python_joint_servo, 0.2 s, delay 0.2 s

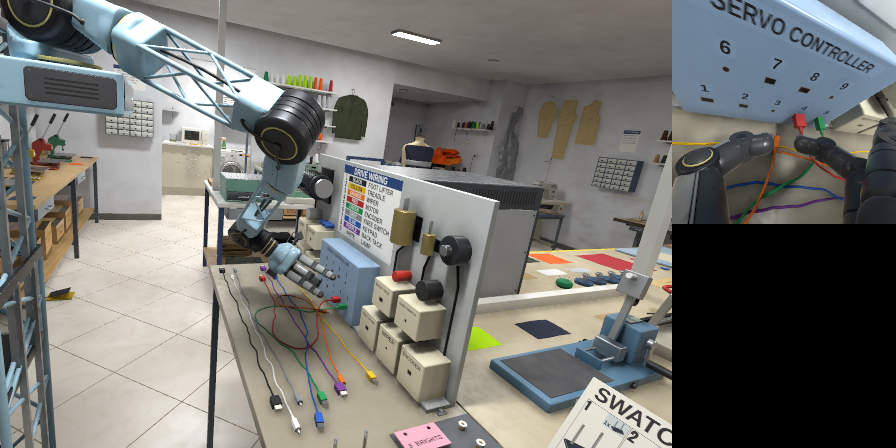R joints 32 106 40 106 5 -86 21, 686 33 92, 77 -30 -57, -10 -93 35, 23, tips 0 -24 158, 30 122 160, 0 22 160, -30 122 159. Torso joints 949. Base. Camera 230 -982 565, 43 87 -24, 90 -41 11
arm.servo_j([0.557, 1.846, 0.693, 1.859, 0.094, -1.501, 0.366])
arm.gripper.move(0.023)
arm.move_thumb(0.000, -0.024, 0.158)
arm.move_index(0.030, 0.122, 0.160)
arm.move_middle(0.000, 0.022, 0.160)
arm.move_ring(-0.030, 0.122, 0.159)
torso.move(0.949)
base.move(0.000, 0.000, 0.000)

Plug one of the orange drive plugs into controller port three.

arm.servo_j([0.530, 1.880, 0.753, 1.789, 0.253, -1.540, 0.561])
arm.move_thumb(0.000, -0.025, 0.158)
arm.move_index(0.030, 0.126, 0.155)
arm.move_middle(0.000, 0.022, 0.161)
arm.move_ring(-0.030, 0.126, 0.155)
